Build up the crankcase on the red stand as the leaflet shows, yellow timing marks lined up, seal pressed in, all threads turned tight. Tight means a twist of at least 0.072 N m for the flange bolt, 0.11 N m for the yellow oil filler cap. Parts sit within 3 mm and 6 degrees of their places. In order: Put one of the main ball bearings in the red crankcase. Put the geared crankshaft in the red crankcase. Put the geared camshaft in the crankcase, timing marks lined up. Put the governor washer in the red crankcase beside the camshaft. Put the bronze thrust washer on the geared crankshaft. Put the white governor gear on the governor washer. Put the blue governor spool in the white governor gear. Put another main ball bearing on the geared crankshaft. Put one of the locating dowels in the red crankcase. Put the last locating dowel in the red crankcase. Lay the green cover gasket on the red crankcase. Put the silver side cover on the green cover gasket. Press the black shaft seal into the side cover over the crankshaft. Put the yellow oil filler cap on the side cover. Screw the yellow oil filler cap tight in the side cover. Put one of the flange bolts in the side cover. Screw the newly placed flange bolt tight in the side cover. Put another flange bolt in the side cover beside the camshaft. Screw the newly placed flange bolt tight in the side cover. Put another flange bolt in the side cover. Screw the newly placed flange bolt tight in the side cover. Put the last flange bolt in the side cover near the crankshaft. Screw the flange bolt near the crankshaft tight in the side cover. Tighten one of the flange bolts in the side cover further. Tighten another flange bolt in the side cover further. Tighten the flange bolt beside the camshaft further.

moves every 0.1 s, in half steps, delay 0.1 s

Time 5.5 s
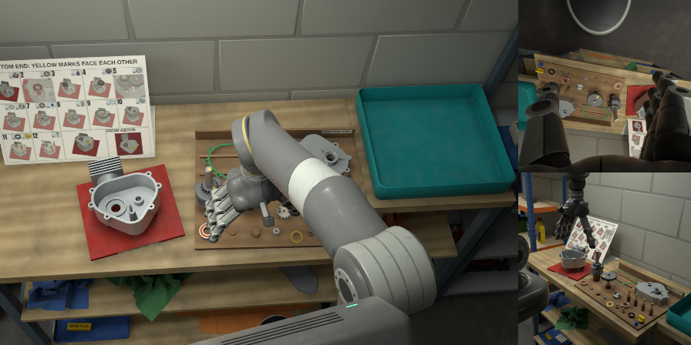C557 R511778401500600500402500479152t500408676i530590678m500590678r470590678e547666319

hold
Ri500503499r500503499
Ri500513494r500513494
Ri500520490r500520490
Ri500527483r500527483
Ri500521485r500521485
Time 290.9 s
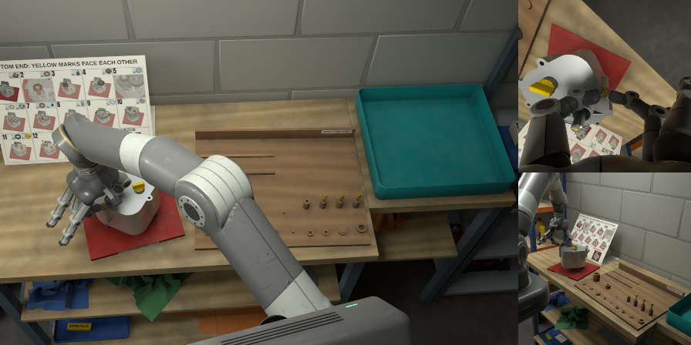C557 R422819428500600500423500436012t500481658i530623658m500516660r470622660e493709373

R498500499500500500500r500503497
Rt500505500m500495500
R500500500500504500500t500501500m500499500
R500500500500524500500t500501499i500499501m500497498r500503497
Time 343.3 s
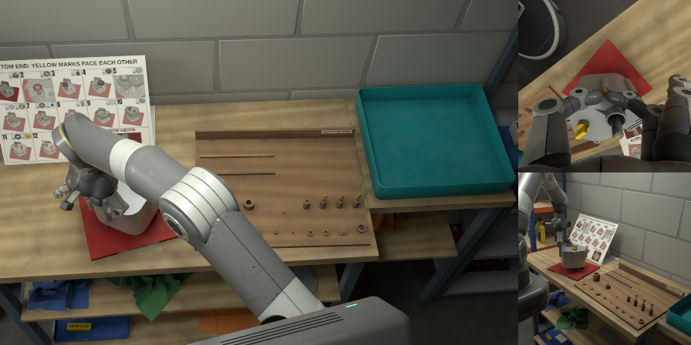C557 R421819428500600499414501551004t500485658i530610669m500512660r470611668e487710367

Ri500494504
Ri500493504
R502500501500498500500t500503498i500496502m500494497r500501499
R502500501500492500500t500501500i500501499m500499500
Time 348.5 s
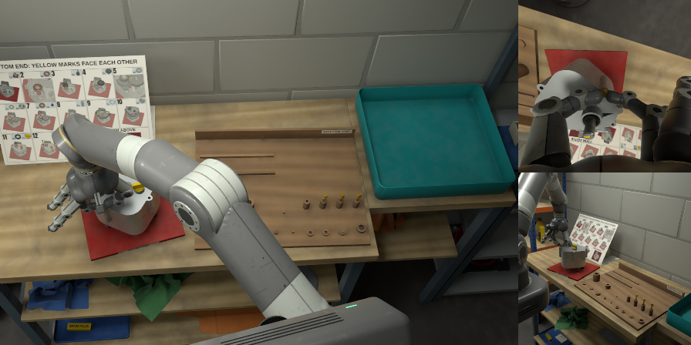C557 R422820428500600500400500491004t500485657i530619662m500512660r470615666e490710370

R502500501500604500500
R502500501500590500500i500496503r500501499
R502502501500550500500m500495498r500497502
Ri500496502m500494497r500495504
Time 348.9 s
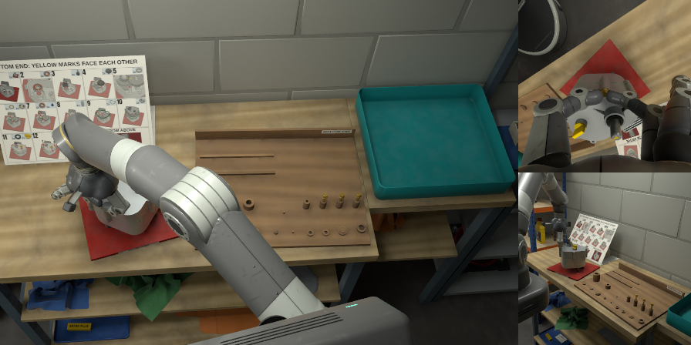C557 R422820428500600499414500551004t500485658i530614666m500512660r470616664e487710367

Rt500503498i500496503m500493497r500494504
Rt500504498i500494504r500495503
R502500501500496500500t500503499i500496503m500495498r500499501
R502500501500492500500t500501500i500501499m500499500r500503498
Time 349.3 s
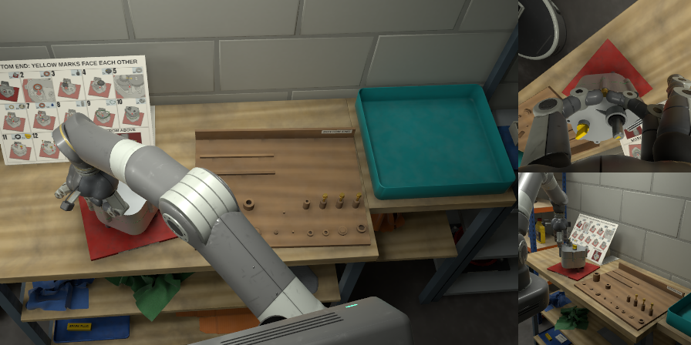C557 R422819428500600500414500550004t500485658i530608670m500513660r470610668e487710367

R502500501500478500500t500499500i500504497m500501500r500503498
R502500501500442500500t500497500m500503500
R500500500500410500500t500496500m500503500r500504497
R500500500500400500500
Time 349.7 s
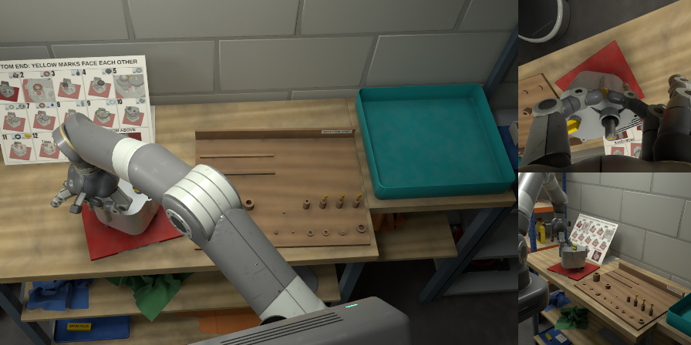C557 R422820428500600500401500511008t500483658i530612667m500515660r470610669e490710369

R501500498500400500500i500505497r500509493
R501500498500400500500i500508494m500501500r500509493
R500500500500412500500i500508493r500509493
R500500500500452500500i500505496r500509493
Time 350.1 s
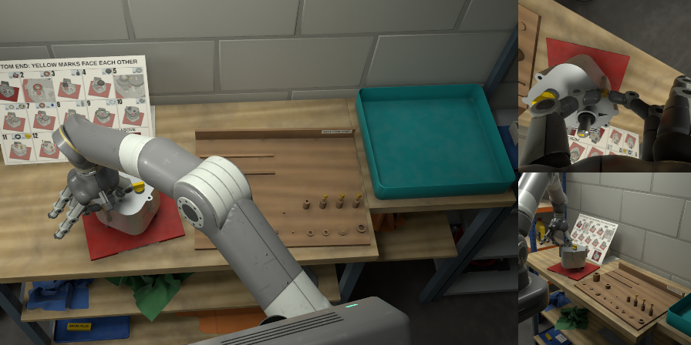C557 R422820428500600500419500441011t500482658i530618663m500516660r470617664e493710373

Rr500507493
R500500500500500500500
Ri500505496r500505496
Rt500505500i500504496m500495500
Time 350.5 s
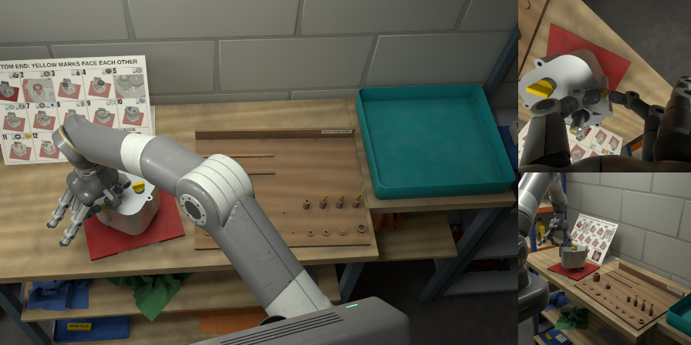C557 R422820428500600500423500436012t500482658i530622660m500516660r470620661e494710374

hold
Rm500495500r500503497
R500498500500504500500t500501500m500500499
R500500500500520500500t500501499i500499501m500497498r500501499
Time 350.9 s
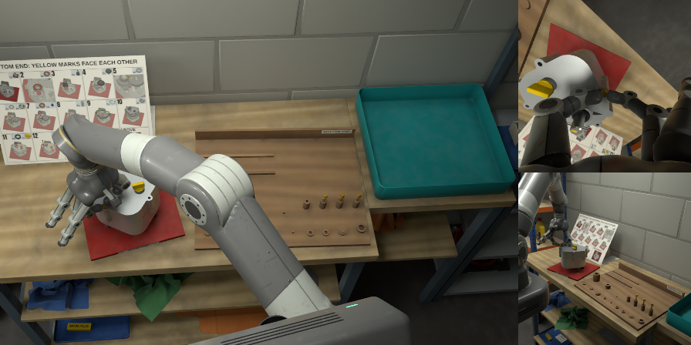C557 R422820428500600500422500437005t500485658i530624657m500513661r470622660e493710374

R500500500500556500500t500502498i500494505m500495497r500499500
R500500500500588500500i500493506r500498502
R500502500500602500500i500492506m500495498r500498502e478498475
R502500501500604500500t500503498i500492506m500495498r500498501
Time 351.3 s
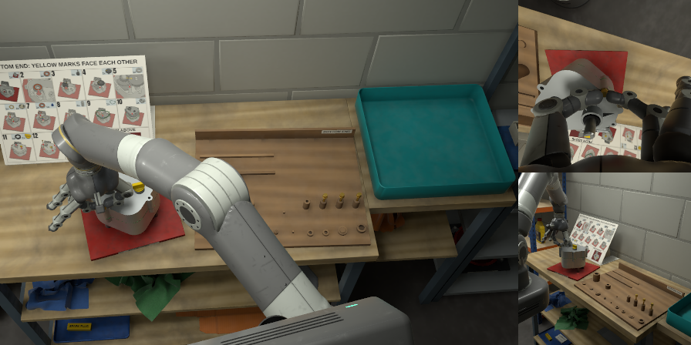C557 R422820428500600500400500492004t500485657i530618663m500512659r470617663e490710370

R502500501500602500500i500492506m500494498r500497502
R502500501500588500500t500504498i500492505m500493497r500495503
R502502501502548501500i500492505m500492497r500492505
R502502501502514501500t500505497i500492505m500491496r500492505
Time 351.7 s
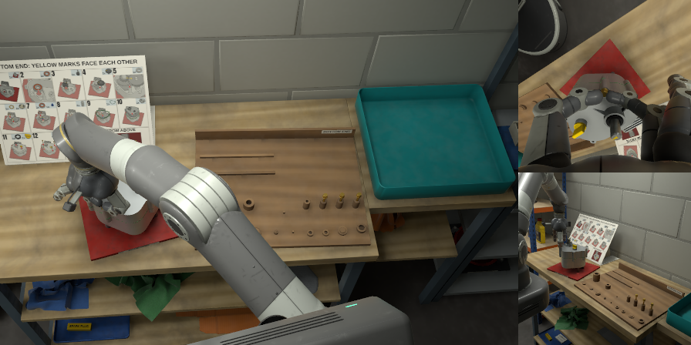C557 R422820428500600500414500551004t500485657i530608669m500512660r470611667e487710366

Ri500492505r500492505
Ri500492504r500492505
Rt500503498i500497502m500494497r500496502
R502500501498492499500t500501500i500503498m500499500r500502498
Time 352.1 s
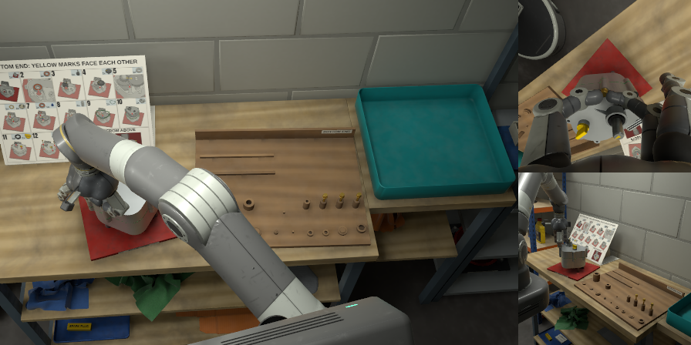C557 R422819428500600500414500551004t500485657i530599674m500512660r470602673e487709366

R502500501498474499500t500499500i500505497m500501500r500506497
R502500501500440500500t500497500m500503500r500505497
R501500498500412500500t500496500m500503500
R501500498500402500500t500497500
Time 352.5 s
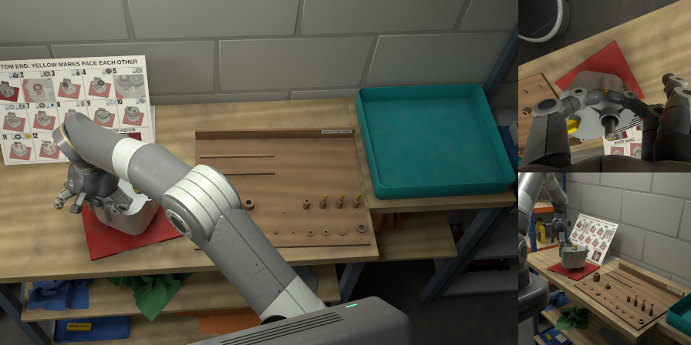C557 R422820428500600499401500512008t500483658i530604672m500515660r470607670e489710369

R500500500500398500500i500508495m500502500r500507496
R500500500500398500500i500513492r500511492
R500500500500414500500i500515490r500512491
R500500500500452500500i500512491r500509493
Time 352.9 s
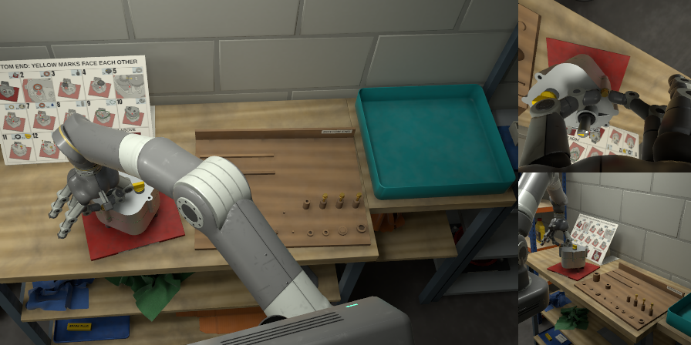C557 R422820428500600500419500441012t500482657i530616664m500516660r470617663e493710373

Rr500506495
Ri500504496r500503497
Ri500503498r500502498
Rt500505500i500502498m500495500
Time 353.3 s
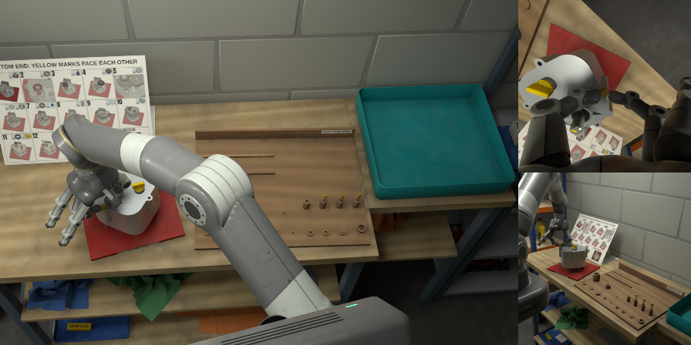C557 R422820428501600500423500436012t500481657i530623658m500516660r470623658e493710374

hold
R500500500500504500500m500495500
R500500500500506500500t500504500m500499500
R500500500500520500500t500500499i500499501m500497498r500499501
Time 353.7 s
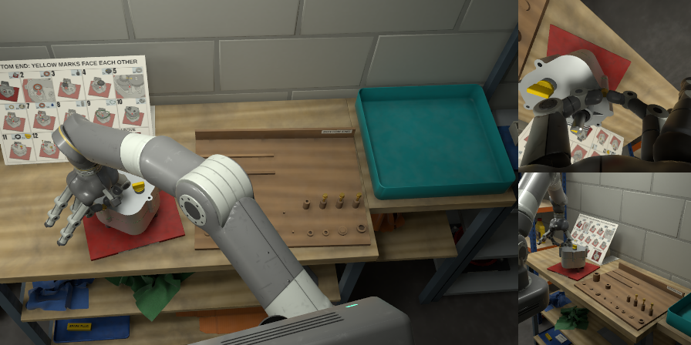C557 R422820428500600500421500438005t500485658i530624657m500513661r470624657e493710374

R500502500500554500500t500502498i500495504m500494496r500495505
R500502500500584500500t500503497i500493506m500492496r500493506
R500500500500596500500t500501499i500492506m500496499r500493506
R502500501500598500500t500502498i500492506m500495498r500493505
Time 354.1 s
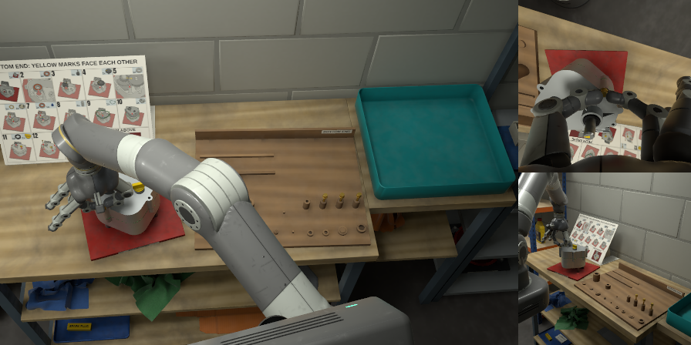C557 R422820428500600500400500490004t500485657i530618662m500512659r470618663e491710371

R502500501500598500500t500504498i500492506m500494497r500492506
R502502501502584501500i500493505m500493497r500492505
R502500501502546501500i500492505r500492505
R502500501500514500500t500505497i500492505m500492496r500492505
